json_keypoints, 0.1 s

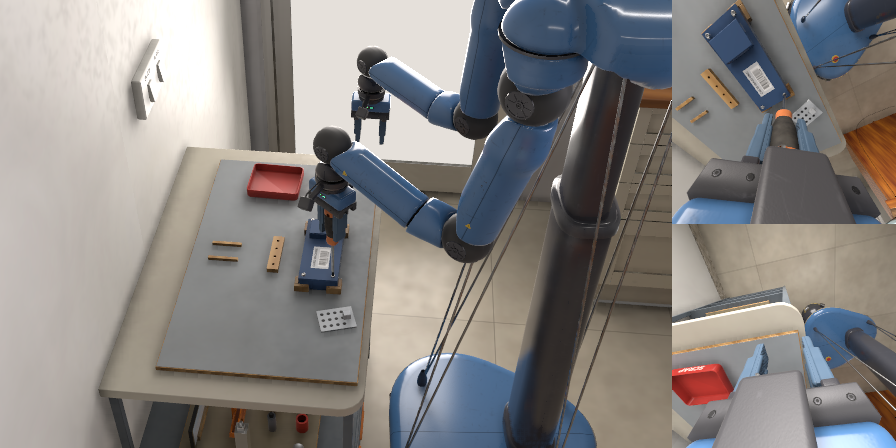R 310 -453 101, 0 0 -100, -100 9 0, 50. L 398 -4 190, 0 0 -100, -69 72 0, 33. Base. Camera 377 1392 1468, 1 -74 -67, -100 -1 0
{"right": {"points": [309.5, -453.1, 221.3, 344.6, -455.9, 101.3, 274.7, -449.6, 101.3]}, "left": {"points": [398.6, -4.5, 309.7, 380.3, 15.0, 189.8, 416.6, -23.1, 189.6]}, "base": [0.0, 0.0, 0.000]}

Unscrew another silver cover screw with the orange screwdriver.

{"right": {"points": [309.9, -453.2, 221.2, 345.0, -456.0, 101.2, 275.0, -449.7, 101.2]}, "left": {"points": [397.7, -2.6, 307.5, 388.1, 0.3, 187.5, 407.0, -6.1, 187.5]}, "base": [0.2, -0.2, 0.000]}
